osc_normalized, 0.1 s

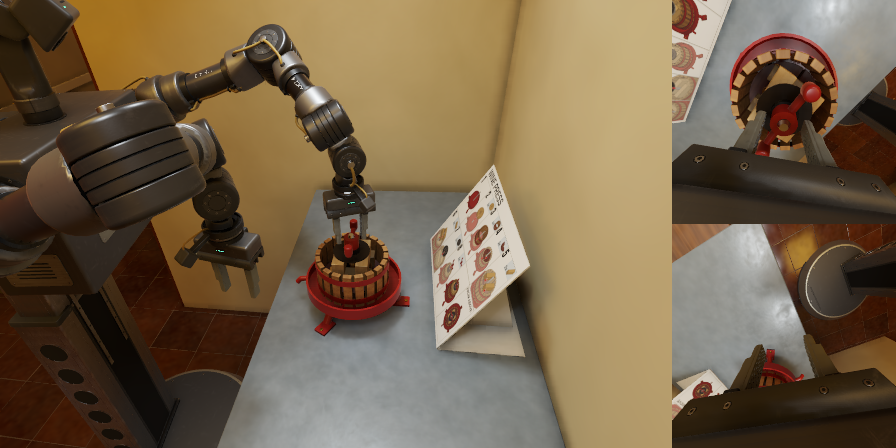R 379 -129 259, 0 0 -100, -95 30 0, 54. L 586 91 211, 0 0 -100, -97 -26 0, 50. Base. Camera 620 -685 783, -7 82 -57, 100 4 -7

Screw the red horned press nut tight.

[0.000, 0.000, 0.000, 0.000, 0.000, 0.000, 0.02, -0.024, 0.008, 0.127, 0.000, 0.000, 0.000, 0.09, 0.000, 0.000, 0.000]
